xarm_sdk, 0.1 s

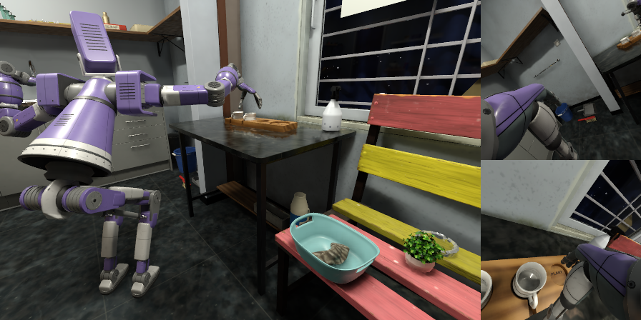R 513 -620 418, 1 1 -100, 14 -99 -1, 96, tips 15 -11 123, 21 105 125, 4 106 125, -13 106 121. L 319 465 503, 31 -15 -94, -85 40 -35, 88, tips 15 5 125, 21 -98 126, 4 -98 125, -12 -99 122. Base. Camera -806 -751 551, 93 14 -33, 14 -99 -3
right.set_servo_cartesian([512.9, -620.3, 417.6, -179.7, -0.8, 8.0])
right.set_gripper_position(850)
right.move_thumb(14.7, -11.4, 123.3)
right.move_index(21.3, 104.6, 124.6)
right.move_middle(4.0, 106.0, 125.2)
right.move_ring(-12.5, 106.1, 121.4)
left.set_servo_cartesian([318.5, 464.7, 502.6, -159.8, -0.2, -115.0])
left.set_gripper_position(783)
left.move_thumb(14.8, 5.2, 124.6)
left.move_index(20.6, -98.4, 125.6)
left.move_middle(4.2, -98.1, 125.4)
left.move_ring(-12.4, -99.0, 121.8)
base.move(0.0, 0.0, 0.0)

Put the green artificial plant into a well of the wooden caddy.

right.set_servo_cartesian([464.5, -619.0, 416.6, -179.3, -0.7, 8.0])
right.move_thumb(14.8, -11.9, 123.2)
right.move_index(21.3, 105.4, 124.6)
right.move_middle(4.1, 106.4, 125.1)
right.move_ring(-12.5, 106.6, 121.5)
left.set_servo_cartesian([318.4, 464.7, 502.6, -159.8, -0.2, -115.0])
left.set_gripper_position(787)
left.move_thumb(14.9, 5.2, 124.6)
left.move_middle(4.3, -98.9, 125.3)
left.move_ring(-12.3, -99.1, 121.7)
base.move(0.0, -0.2, 0.0)
